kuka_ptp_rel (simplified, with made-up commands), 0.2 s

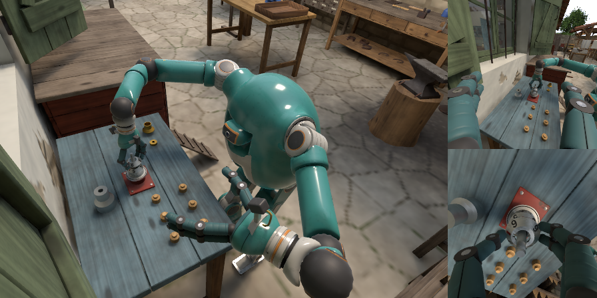R joints 97 55 -68 96 -88 91 28, 510 -137 115, 3 1 -100, -82 -57 -3, 51, tips 0 -34 145, 12 34 147, -12 34 146. L joints 53 65 30 83 -54 90 -123, 471 359 452, 35 -93 -7, -93 -36 2, 126, tips 0 75 145, 12 -74 147, -12 -74 147. Torso joints 451. Base. Camera 612 625 852, -41 -61 -68, -86 51 6

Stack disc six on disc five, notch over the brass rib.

R: PTP_REL {A1 -0.48, A2 -0.09, A3 -0.21, A4 0.08, A5 -0.44, A6 -0.46, A7 0.01}
R: GRIP(36.1)
